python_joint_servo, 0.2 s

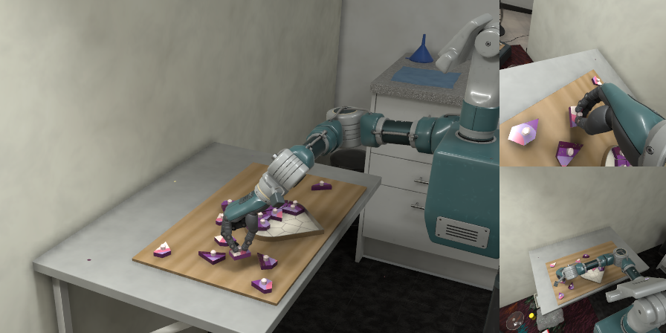R joints 82 11 -90 101 48 -77 71, 488 158 73, 0 -1 -100, 93 38 0, 5, tips 15 37 124, 24 56 125, 6 57 125, -10 41 57, -22 41 52. Torso joints 630. Base. Camera -103 1299 849, 41 -82 -41, -89 -45 2
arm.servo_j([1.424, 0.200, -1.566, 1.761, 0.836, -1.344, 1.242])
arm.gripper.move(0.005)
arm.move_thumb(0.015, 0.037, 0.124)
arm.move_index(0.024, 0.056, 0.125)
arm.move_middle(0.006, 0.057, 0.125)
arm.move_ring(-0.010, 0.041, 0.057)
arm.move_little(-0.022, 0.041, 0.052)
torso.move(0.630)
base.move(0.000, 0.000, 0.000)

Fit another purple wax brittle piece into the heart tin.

arm.servo_j([1.425, 0.375, -1.557, 1.818, 0.982, -1.102, 0.829])
arm.gripper.move(0.000)
arm.move_thumb(0.016, 0.045, 0.122)
arm.move_index(0.023, 0.051, 0.124)
arm.move_middle(0.005, 0.052, 0.124)
arm.move_ring(-0.010, 0.042, 0.057)
arm.move_little(-0.022, 0.042, 0.051)
